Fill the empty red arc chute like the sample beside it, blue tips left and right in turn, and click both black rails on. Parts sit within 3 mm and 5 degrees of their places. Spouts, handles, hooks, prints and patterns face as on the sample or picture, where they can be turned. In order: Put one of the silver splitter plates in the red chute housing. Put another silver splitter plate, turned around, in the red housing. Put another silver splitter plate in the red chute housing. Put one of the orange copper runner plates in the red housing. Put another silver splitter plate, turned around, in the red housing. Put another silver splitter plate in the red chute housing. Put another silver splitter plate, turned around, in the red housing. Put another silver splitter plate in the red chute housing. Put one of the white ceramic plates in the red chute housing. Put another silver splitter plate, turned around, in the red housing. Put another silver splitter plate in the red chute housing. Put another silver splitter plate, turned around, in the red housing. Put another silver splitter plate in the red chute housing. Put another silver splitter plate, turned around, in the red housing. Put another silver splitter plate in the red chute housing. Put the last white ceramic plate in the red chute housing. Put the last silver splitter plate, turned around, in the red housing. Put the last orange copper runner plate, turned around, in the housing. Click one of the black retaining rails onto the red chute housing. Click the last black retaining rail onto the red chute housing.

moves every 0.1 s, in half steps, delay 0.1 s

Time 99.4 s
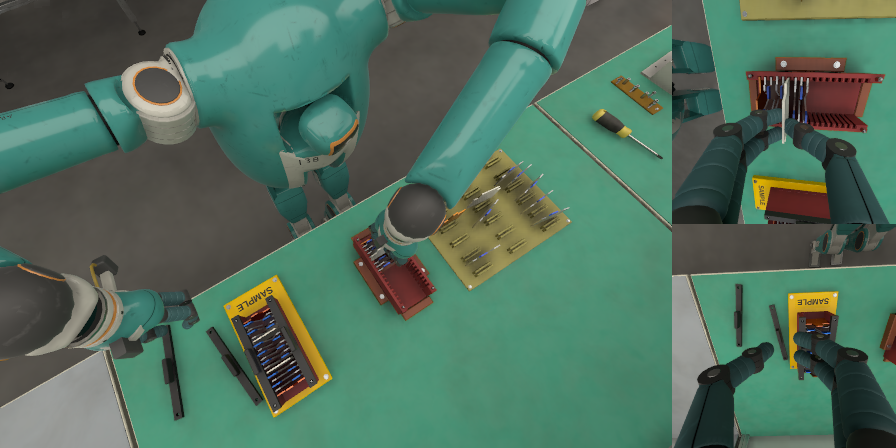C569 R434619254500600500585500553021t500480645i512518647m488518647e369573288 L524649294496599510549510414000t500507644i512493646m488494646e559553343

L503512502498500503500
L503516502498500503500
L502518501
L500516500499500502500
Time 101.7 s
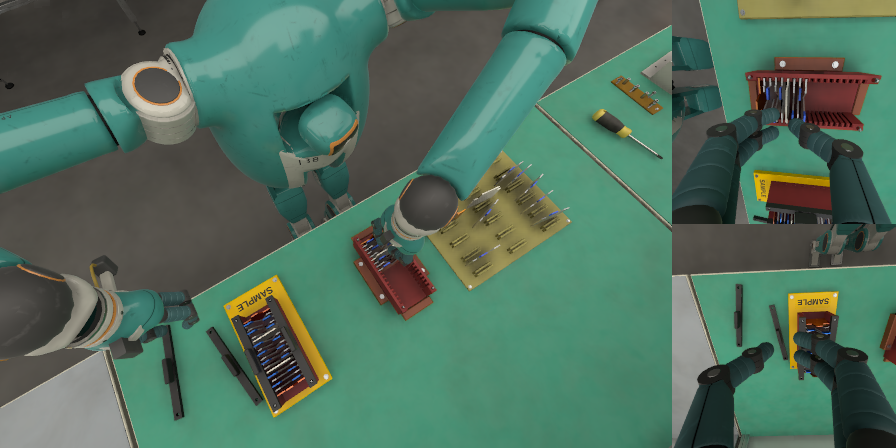C569 R434619254500600500585500553021t500480645i512518647m488518647e368573288 L527646294491599506549510413010t500514645i512487647m488487646e567552349

L614500501480496532500t500501500
L630500500476496540500
L636500498473496540500
L638506499473496540500e582580593
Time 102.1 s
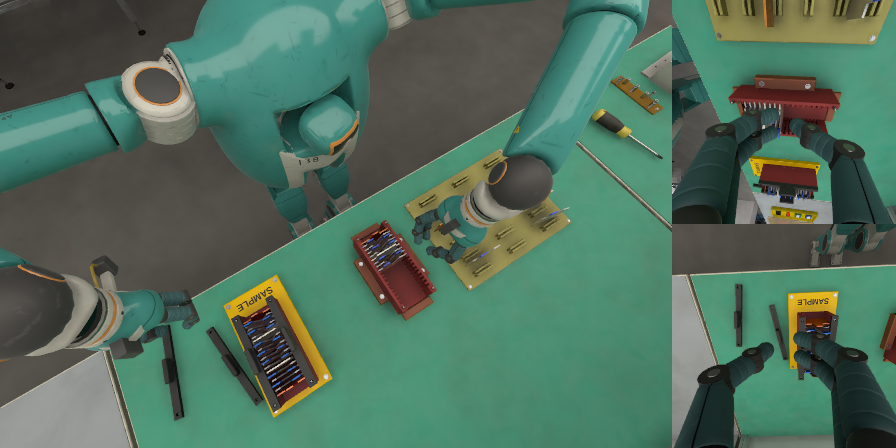C569 R434619254500600500585500552021t500480645i512518647m488518647e368573289 L552646294466593490549508413011t500515645i512487646m488486646e592565370

L628520499476498537500e558582569
L610536500478498531500e539582541
L571538500486498522500
L537526498491500511500
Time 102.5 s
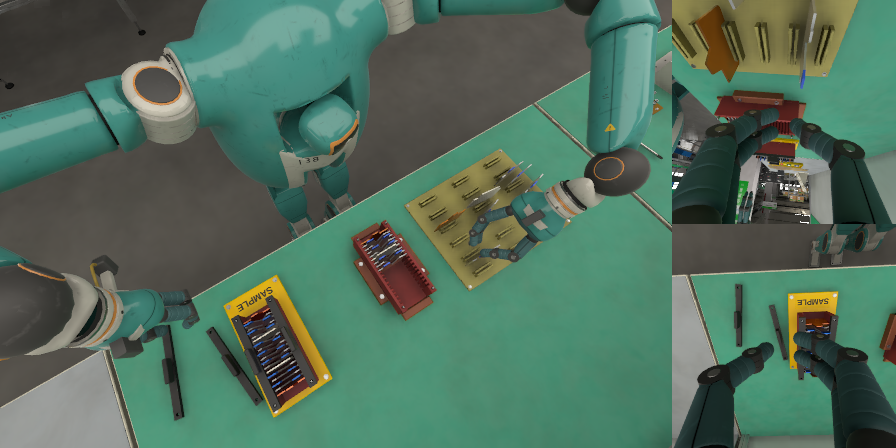C569 R434619254500600500585500553021t500480645i512518647m488518647e368573288 L578651295444579474549506413011t500515645i512487646m488486646e602581380

L511514499
hold
hold
hold
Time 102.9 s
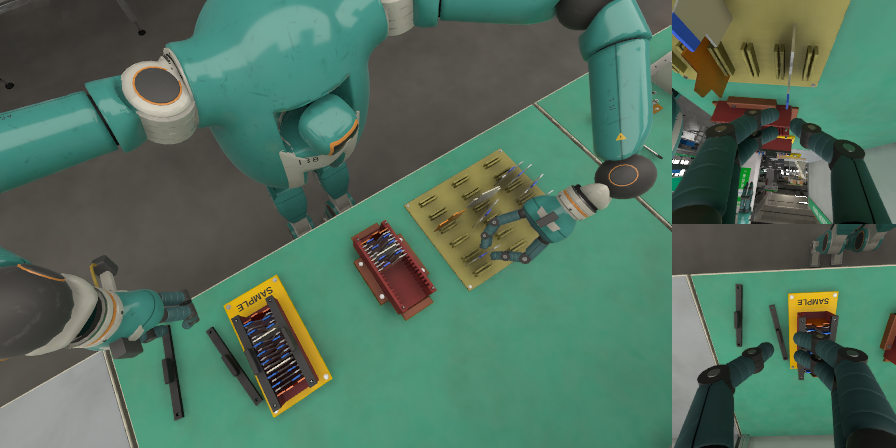C569 R434619254500600500585500553021t500480645i512518647m488518647e368573288 L580653294442576472549505413011t500515645i512487646m488486646e602583380

hold
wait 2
L501510498
L501522498
L498534499
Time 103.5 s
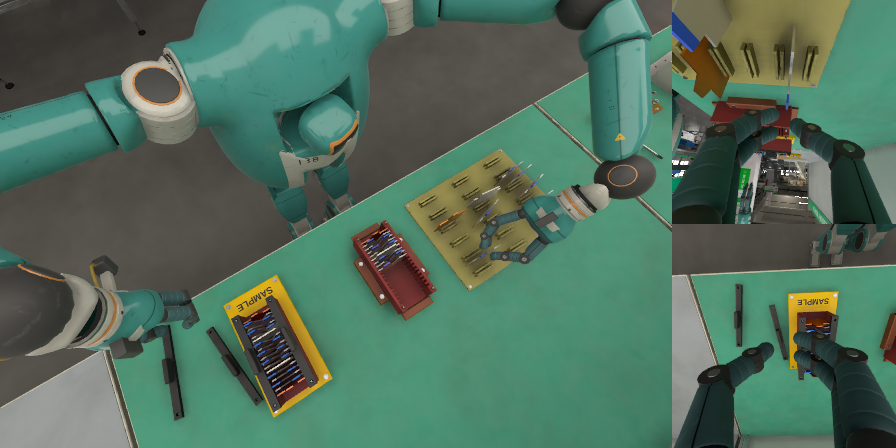C569 R434619254500600500585500552021t500480645i512518647m488518647e369573288 L580655294442576472549505413011t500515645i512487646m488486646e602584379

L498540499
L501532498
L500520500
hold
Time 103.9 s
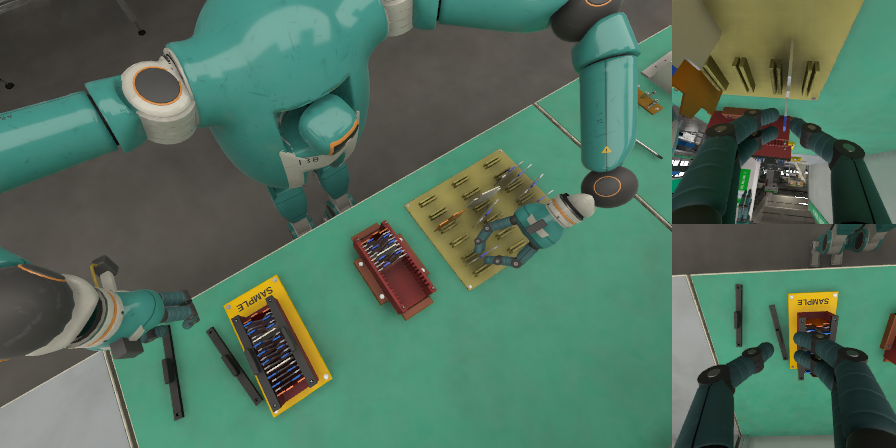C569 R434619254500600500585500553021t500480645i512518647m488518647e369573288 L580662294442576472549505413011t500515645i512487646m488486646e602588378

L500502500
hold
hold
Lt500496500i500504500m500504500
Lm500505500
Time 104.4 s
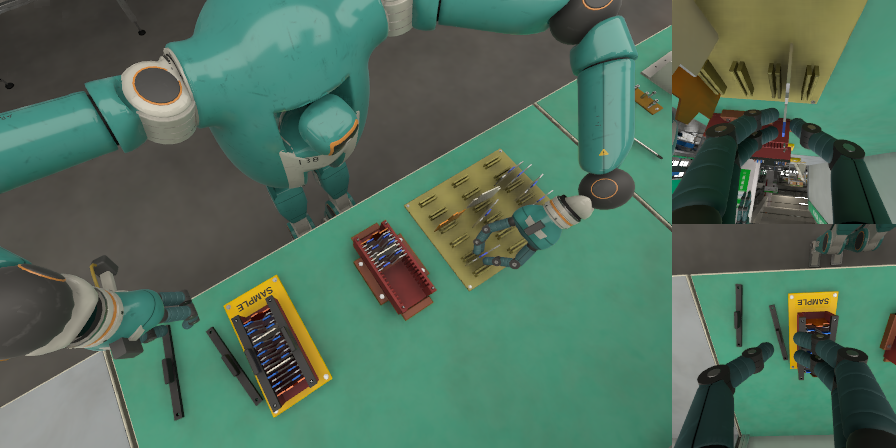C569 R434619254500600500585500552021t500480645i512518647m488518647e369573288 L580663294442577472549505413011t500515645i512487646m488487647e602588378

Lt500496500i500504500
Lt500496500i500505500m500505500
Lt500496500m500505500
Lt500496500i500505500m500505500
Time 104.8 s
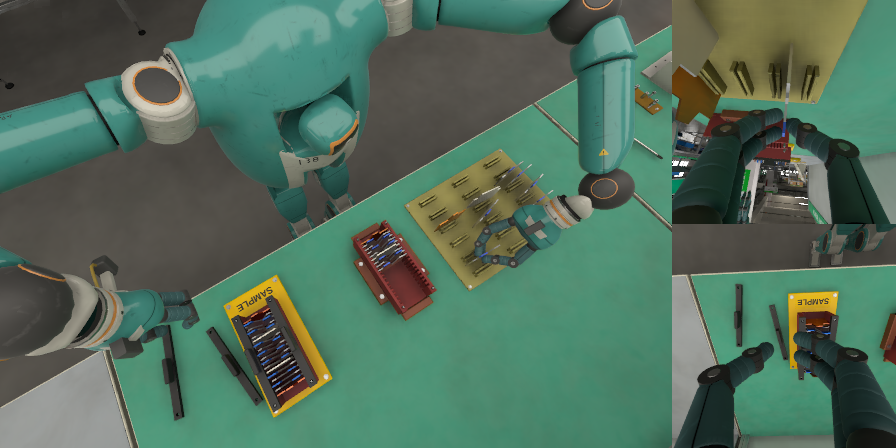C569 R434619254500600500585500553021t500480645i512518647m488518647e369573288 L580663294442577472549505413001t500510645i512492647m488492647e602588378

Lt500496499i500502499m500503499
Lt500487493i500509495m500510495
Lt500479487i500516491m500516490
Lt500477486i500518491m500518490
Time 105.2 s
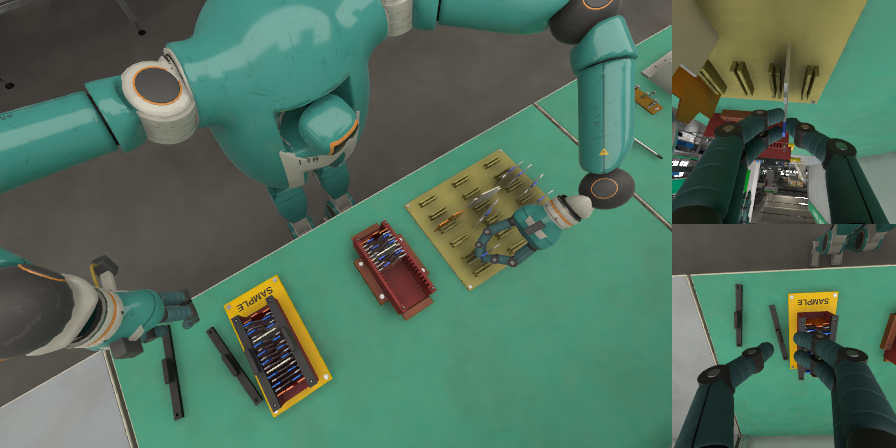C569 R434619254500600500585500553021t500480645i512518647m488518647e369573288 L580663294442577472549505413000t500508645i512493646m488494646e602588378

Li500518491m500518490
Lt500478487
L500498500
L500488500
L500472500
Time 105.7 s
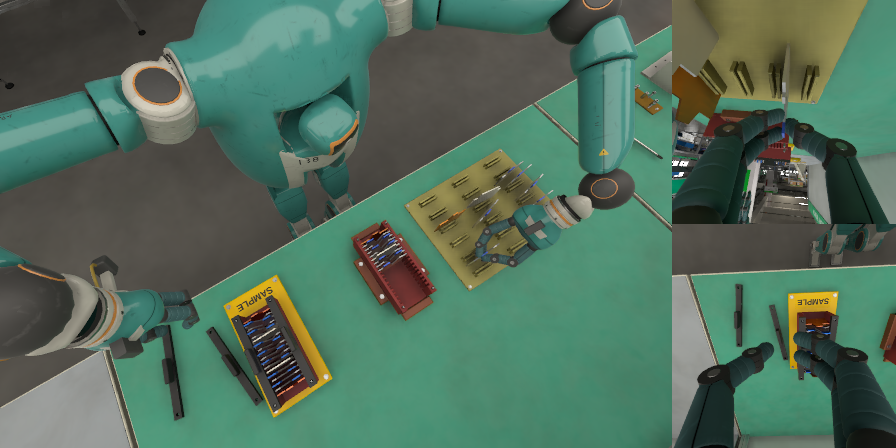C569 R434619254500600500585500553021t500480645i512518647m488518647e369573288 L580663294442577472549505413000t500507644i512494646m488494646e602588378

L500440500
L499414502500502497500
L490412500493514487500
L478428498486530476500e489446501
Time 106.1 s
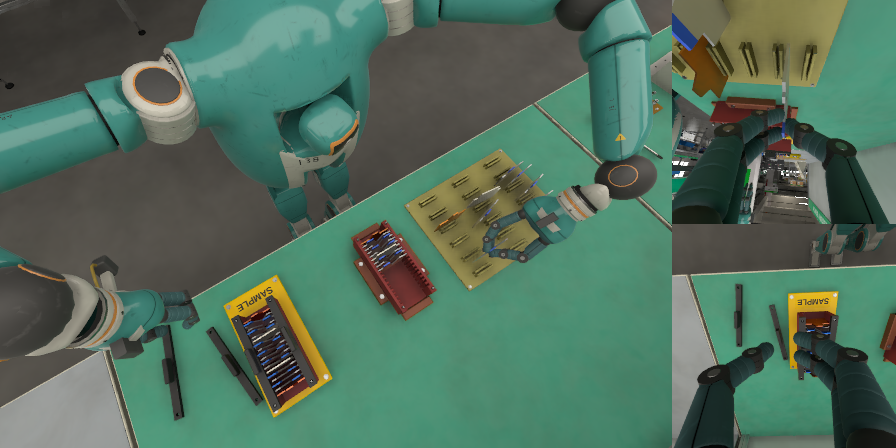C569 R434619254500600500585500553021t500480645i512518647m488518647e368573288 L580648294443577472548503412000t500507644i512494646m488494646e602579381

L462456496479554458500
L451480495475576445500
L444494494474590442500
L442498496480596444500
